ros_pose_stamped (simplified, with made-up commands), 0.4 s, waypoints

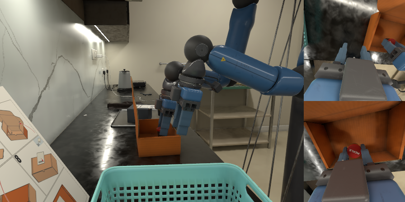R 527 -87 916, 20 -4 -98, -17 -99 0, 40. L 533 83 981, 17 -13 -98, -18 -98 10, 44. Base. Camera 776 614 1167, -28 -94 -18, -96 29 -1
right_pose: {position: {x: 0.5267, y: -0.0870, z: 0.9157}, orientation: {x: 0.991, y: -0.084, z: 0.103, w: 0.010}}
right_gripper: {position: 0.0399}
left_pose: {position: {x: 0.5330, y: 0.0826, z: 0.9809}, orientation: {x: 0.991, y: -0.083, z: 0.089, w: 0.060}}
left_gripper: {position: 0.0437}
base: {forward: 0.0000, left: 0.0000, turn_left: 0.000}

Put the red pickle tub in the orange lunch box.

right_pose: {position: {x: 0.5264, y: -0.0870, z: 0.8878}, orientation: {x: 0.991, y: -0.085, z: 0.105, w: 0.010}}
right_gripper: {position: 0.0014}
left_pose: {position: {x: 0.5331, y: 0.0826, z: 0.9809}, orientation: {x: 0.991, y: -0.084, z: 0.089, w: 0.060}}
